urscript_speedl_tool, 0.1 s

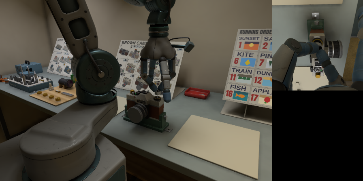R 66 193 551, 0 100 0, -99 0 -16, 0, tips 0 -10 157, 98 0 156, 0 9 157, -97 0 156. Base. Camera 350, -1 35 94, 100 3 0

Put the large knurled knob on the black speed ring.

speedl(in_tool([0.007, -0.007, 0.020, 0.00, 0.00, 0.00]), a=5)
rq_move(255)
set_thumb([0.000, 0.000, 0.000])
set_index([0.000, 0.000, 0.000])
set_middle([0.000, 0.000, 0.000])
set_ring([0.000, 0.000, 0.000])
set_base([0.000, 0.000, 0.00])
